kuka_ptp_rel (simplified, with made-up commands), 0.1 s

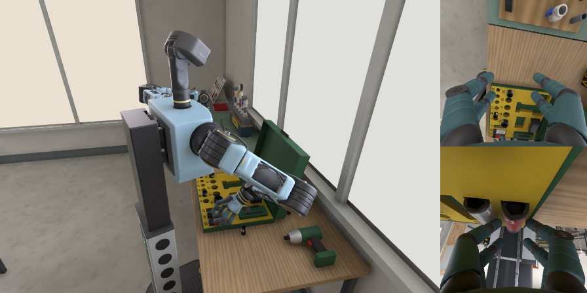R joints 56 42 -109 111 -80 62 -18, 145 -76 55, -69 27 -68, -28 -96 -10, 37, tips 19 -26 131, 19 27 131, -19 26 131, -19 -26 131. L joints 80 103 -86 123 88 -83 -169, 334 430 236, 1 0 -100, 99 -17 1, 61, tips 18 39 131, 19 -39 131, -19 -39 131, -19 39 131. Torso joints 778. Base. Camera -221 -790 812, 42 79 -45, 88 -48 -1

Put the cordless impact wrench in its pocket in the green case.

R: PTP_REL {A1 1.22, A2 1.04, A3 0.36, A4 2.52, A5 0.18, A6 0.65, A7 1.58}
R: GRIP(46.4)
R: SET_thumb({thumb_x 0.0, thumb_y -7.8, thumb_z -1.1})
R: SET_index({index_x 0.0, index_y 7.2, index_z 0.0})
R: SET_middle({middle_x 0.0, middle_y 8.4, middle_z -0.2})
R: SET_ring({ring_x 0.0, ring_y -7.6, ring_z -0.2})
L: GRIP(61.8)
